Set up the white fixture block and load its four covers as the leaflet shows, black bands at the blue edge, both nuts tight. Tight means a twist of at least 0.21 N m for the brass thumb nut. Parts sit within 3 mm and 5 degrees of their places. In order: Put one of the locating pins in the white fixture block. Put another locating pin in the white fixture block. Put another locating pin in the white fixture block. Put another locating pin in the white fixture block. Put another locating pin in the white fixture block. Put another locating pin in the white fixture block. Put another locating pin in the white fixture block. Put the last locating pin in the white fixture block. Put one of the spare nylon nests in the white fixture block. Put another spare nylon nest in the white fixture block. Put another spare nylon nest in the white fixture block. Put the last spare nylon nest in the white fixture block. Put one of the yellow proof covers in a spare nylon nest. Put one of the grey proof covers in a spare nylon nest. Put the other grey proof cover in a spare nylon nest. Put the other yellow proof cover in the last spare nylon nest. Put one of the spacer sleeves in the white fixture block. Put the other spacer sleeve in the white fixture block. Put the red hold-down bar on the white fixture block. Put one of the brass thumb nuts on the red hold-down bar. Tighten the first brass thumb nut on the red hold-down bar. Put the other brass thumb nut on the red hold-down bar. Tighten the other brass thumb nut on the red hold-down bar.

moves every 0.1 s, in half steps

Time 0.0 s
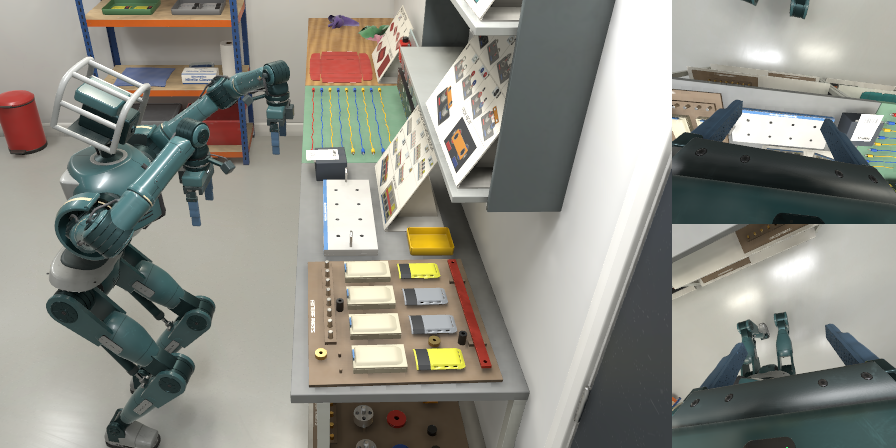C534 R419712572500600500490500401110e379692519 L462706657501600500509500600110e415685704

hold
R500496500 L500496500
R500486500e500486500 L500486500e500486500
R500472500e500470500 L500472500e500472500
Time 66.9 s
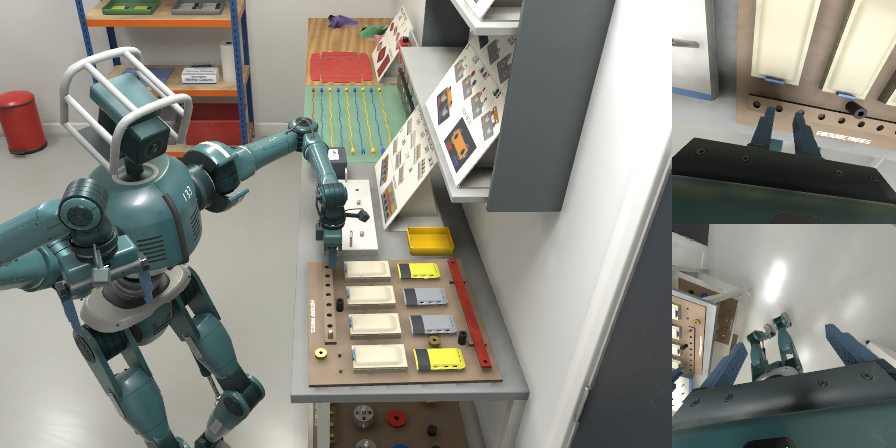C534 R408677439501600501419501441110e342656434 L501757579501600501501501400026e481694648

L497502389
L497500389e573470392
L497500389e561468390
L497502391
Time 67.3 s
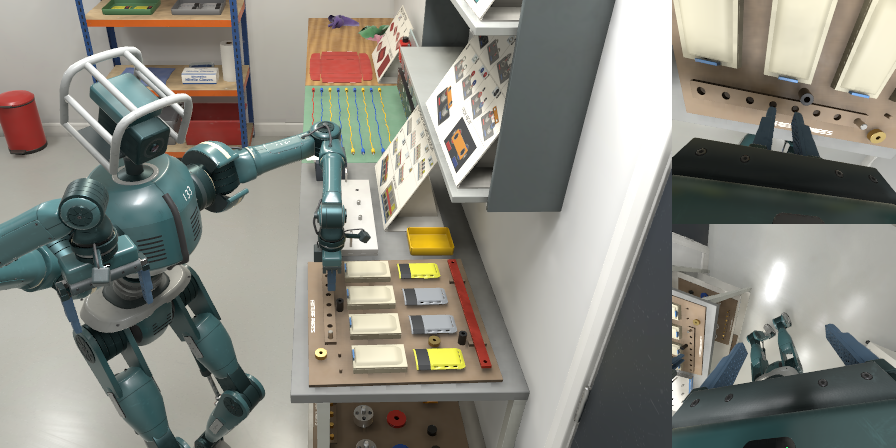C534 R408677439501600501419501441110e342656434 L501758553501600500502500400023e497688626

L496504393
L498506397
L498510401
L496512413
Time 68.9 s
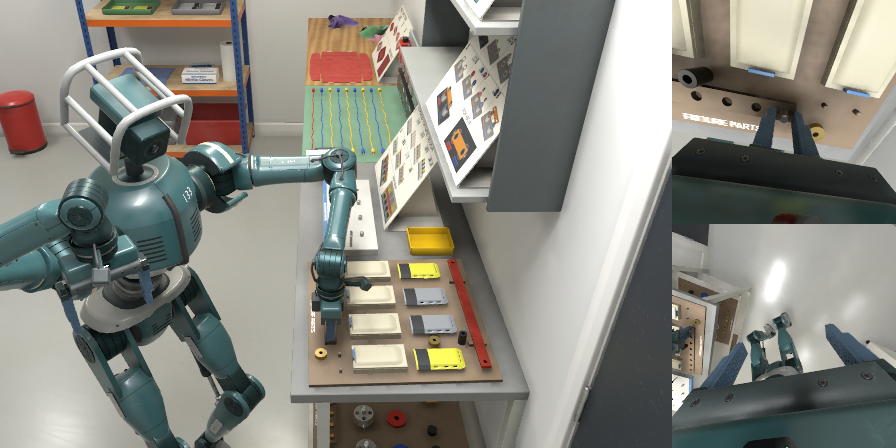C534 R408677439501600501419501441110e342657434 L501767520501600500502500400023e505690591

hold
hold
L500500500498500500477
hold
L500500500500500500500
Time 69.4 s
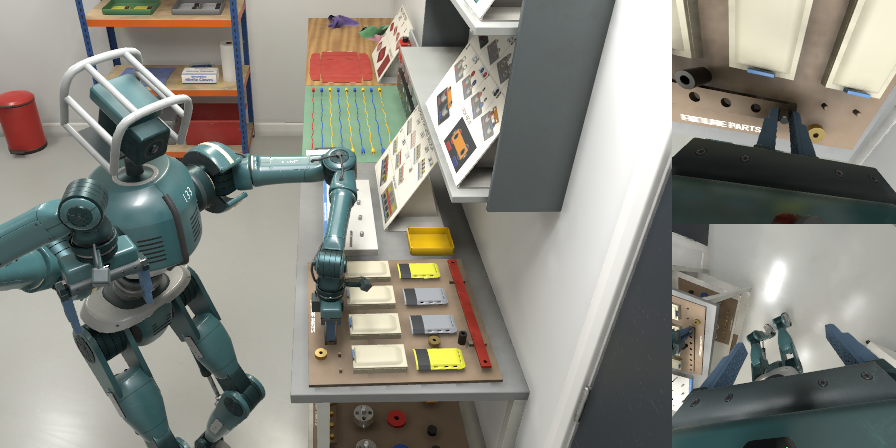C534 R408677439501600501419501441110e342657434 L501767520501600499502499400013e505690592

hold
L500498500
L500486500
L500470502
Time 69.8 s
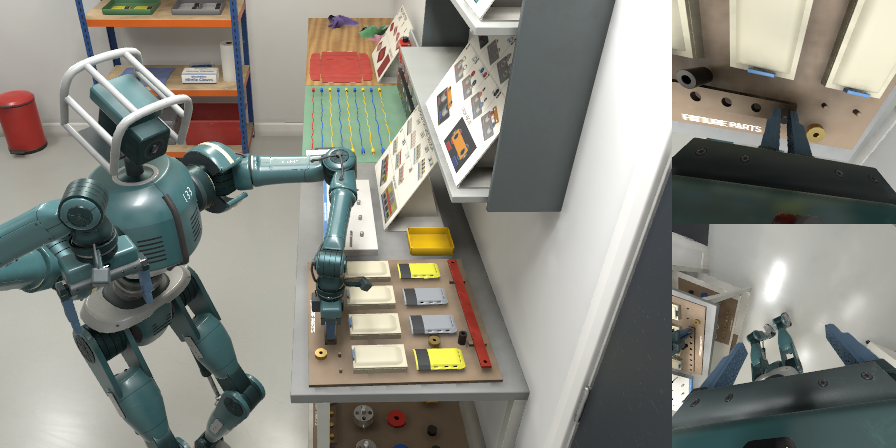C534 R408677439501600501419501441110e342657434 L501766520501600500502500400011e505690592

L502448516e497472524
L504432535e495464544
L509432563e490468571
L512446588
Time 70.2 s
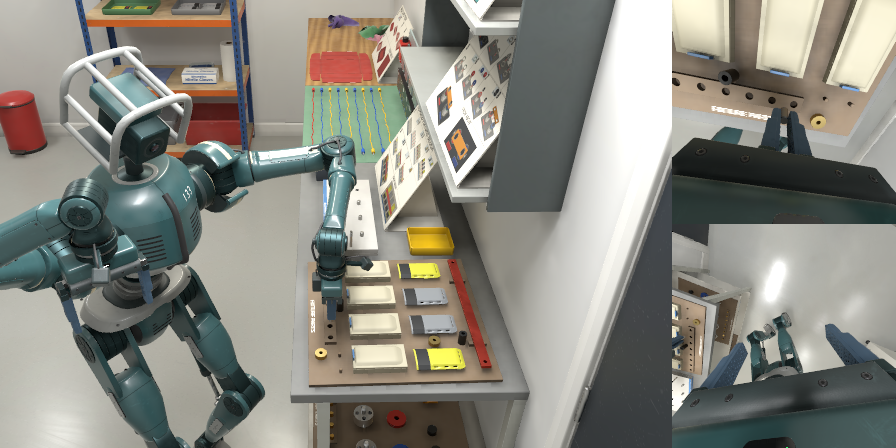C534 R408677439501600501419501441110e342656434 L501754527501600499502499400011e504684601

L514462602
L514472606
L513484610
L515490613
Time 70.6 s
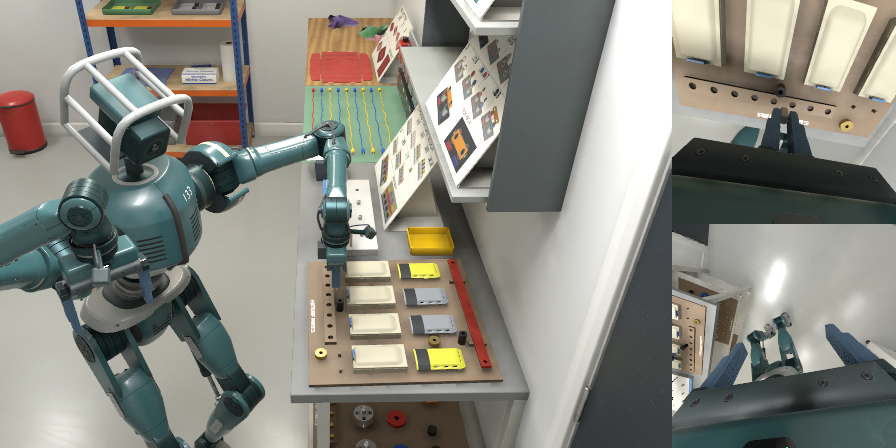C534 R408677439501600501419501441110e342656434 L504748546501600499502499400011e498685624

L515494613
L515494613
L515496613
L515496611
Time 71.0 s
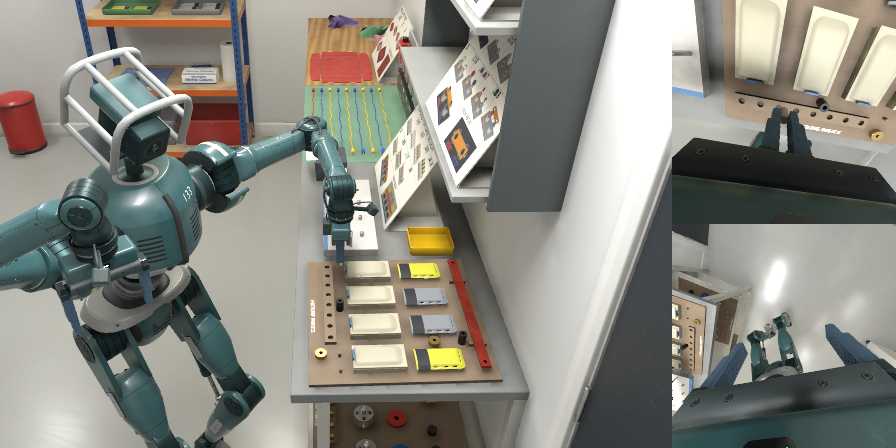C534 R408677439501600501419501441110e342656434 L507746573501600499502499400011e484692644

L515496611
L515496611
L517496613
L517496613e427542540
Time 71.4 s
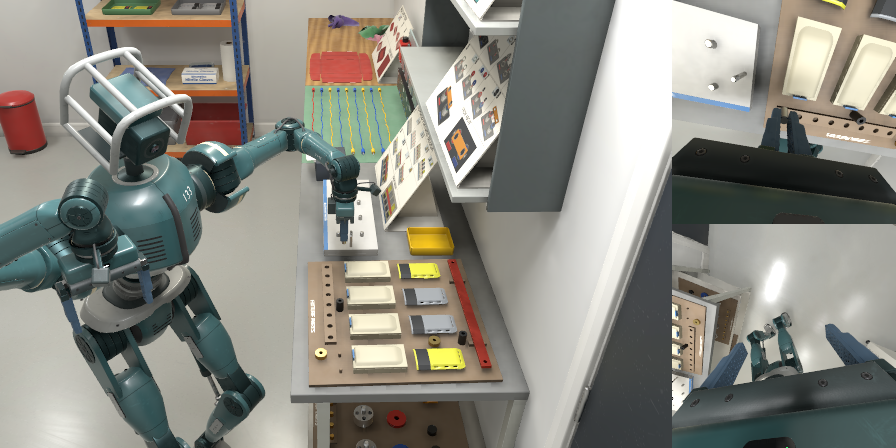C534 R408677439501600501419501441110e342656434 L510746596501600499502499400011e468699658

L515496613
L515496611
L515498611
L515496611e447492520
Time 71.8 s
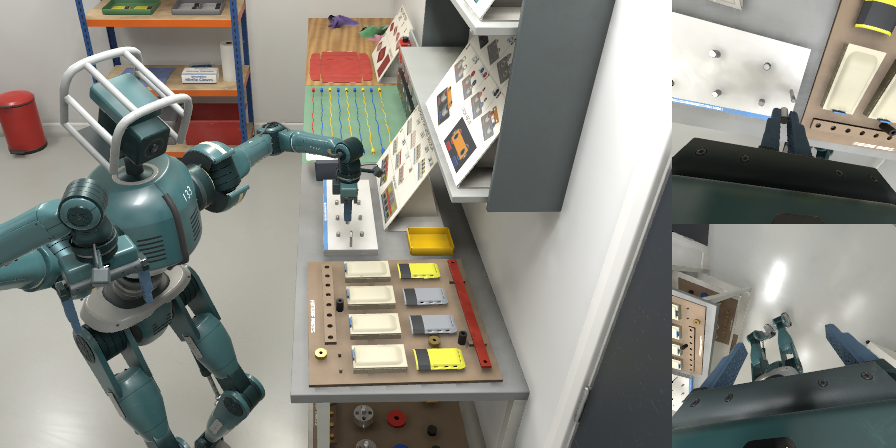C534 R408677439501600501419501441110e342656434 L512745619500600499502499400011e454706664

L515496611e456478517
L517494613
L517496611500500500500e473482509
L515496611
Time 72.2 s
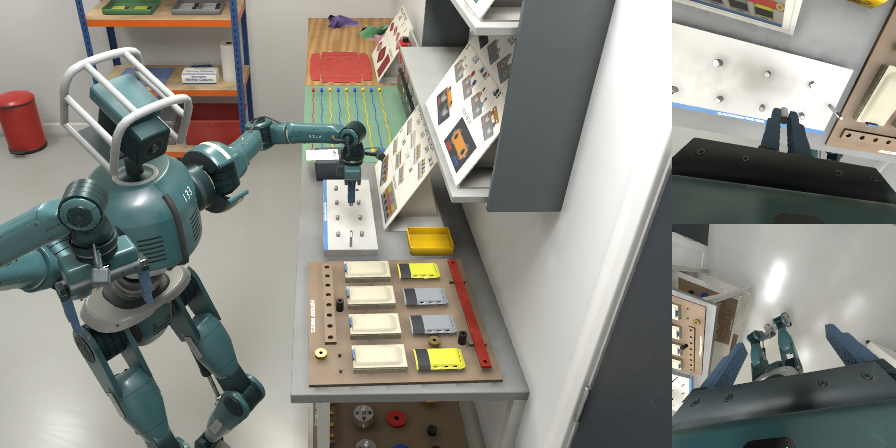C534 R408677439501600501419501441110e342656434 L515744642500600499502499400011e446702666

L515496611
L515498611
L515502609e506500499
L516506607
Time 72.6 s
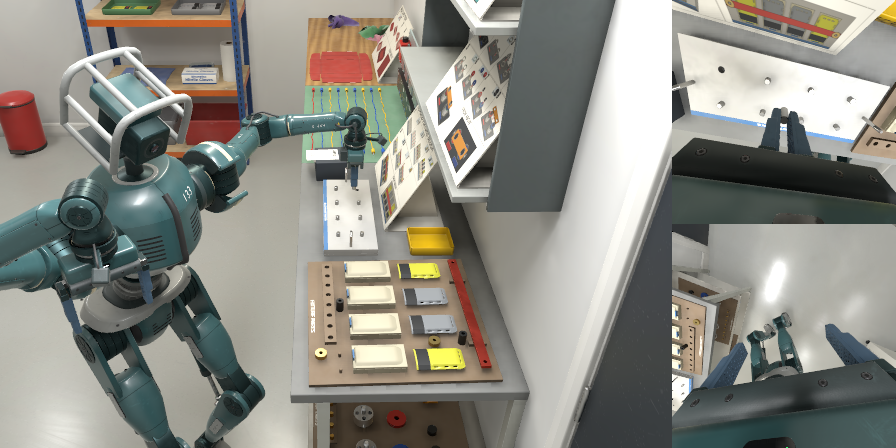C534 R408677439501600501419501441110e342656434 L518744665499600499502499400011e444700667

L516514603
L514524600
L516540590
L513554578e529508489
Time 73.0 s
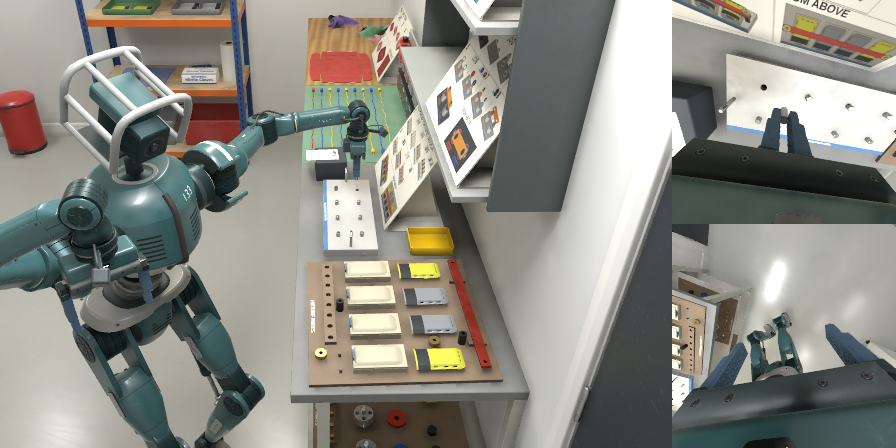C534 R408677439501600501419501441110e341656434 L520749686499600499502499400011e449699666

L510562554
L506562531
L505548513
L504530504
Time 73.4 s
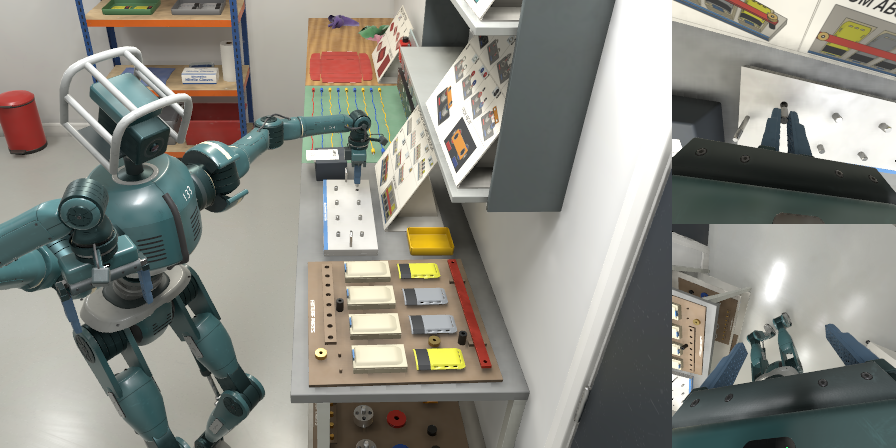C534 R408677439501600501419501441110e342656434 L521761694499600499502499400011e454701664

L502514500
hold
hold
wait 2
L500506498
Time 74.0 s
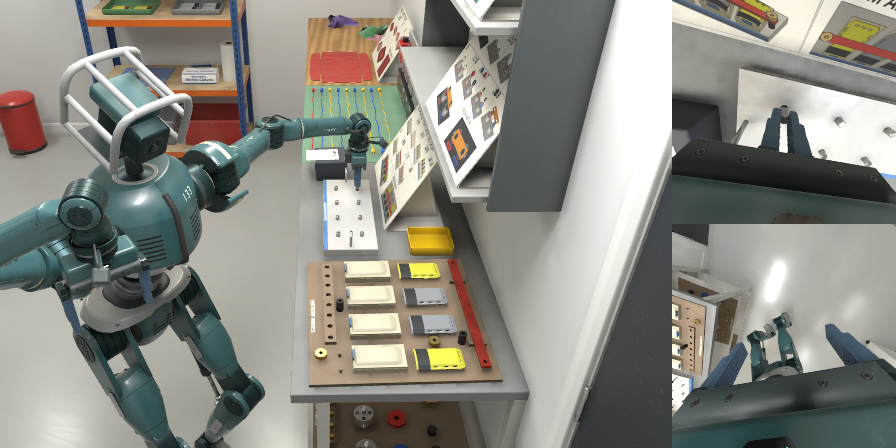C534 R408677439501600501419501441110e342656434 L522762694500600499502499400011e454701664

L500512498
L500518500502500500500
L500520500
L500520500
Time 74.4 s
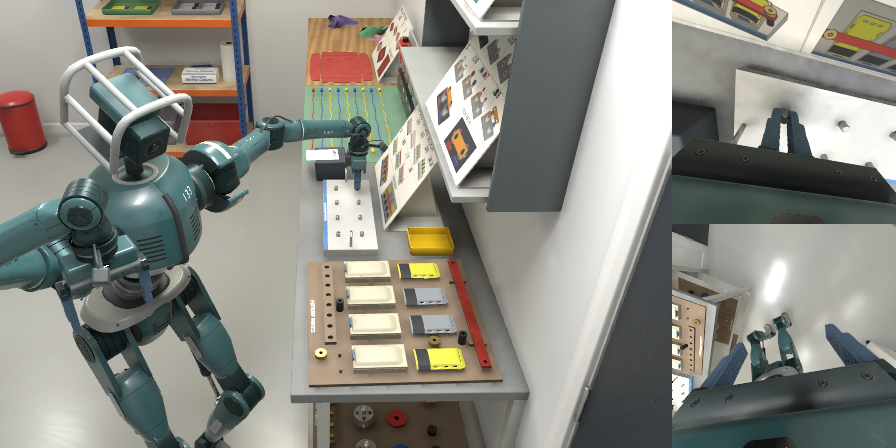C534 R408677439501600501419501441110e342656434 L522766694499600500501500400011e454701664

L500516500
hold
hold
hold
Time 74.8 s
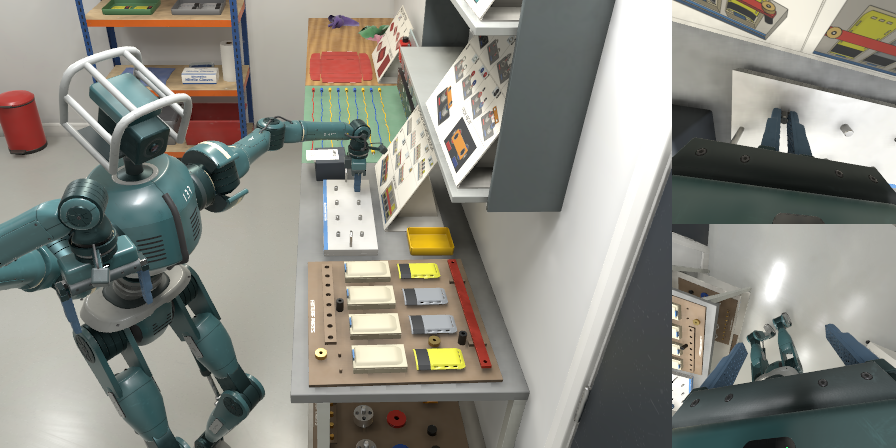C534 R408677439501600501419501441110e342656434 L522768694500600500501500400011e454702664

L500504500500498500514
L500504500500498500511
hold
hold
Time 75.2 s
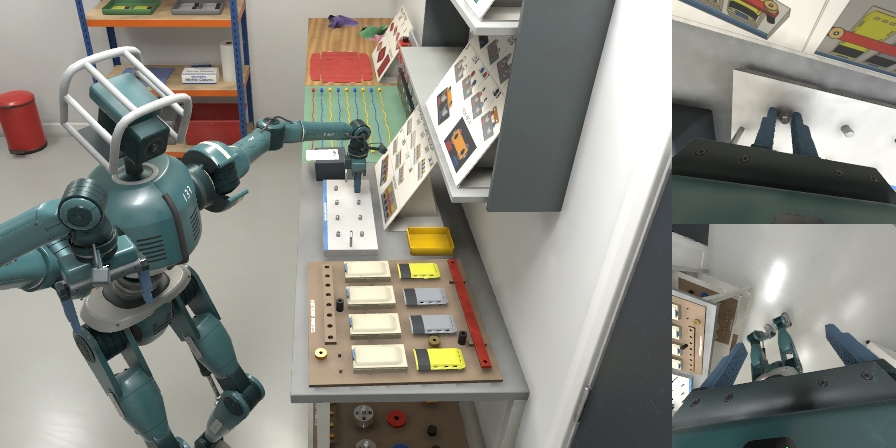C534 R408677439501600501419501441110e342656434 L522768694500600500502500400021e454702664

L500496498
L500484498
L501474494
L500472482500500500505e493502505
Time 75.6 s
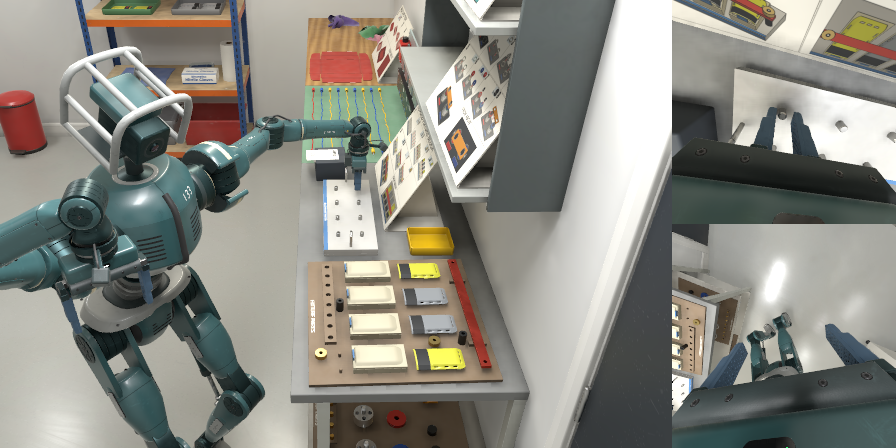C534 R408677439501600501419501441110e342656434 L522765694500600500502500400022e454701664

L503474456500500500508e485502506
L507478426e481504506
L507482404500500500507
L506486396
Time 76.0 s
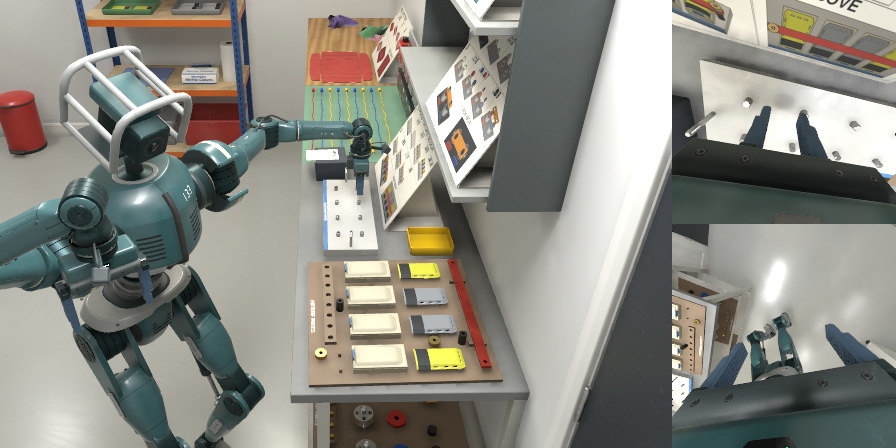C534 R408677439501600501419501441110e341656434 L523760677500600501502501400037e450701665

L507490392498500502506
L507492390
L509494390498500500507e515504496
L507494390
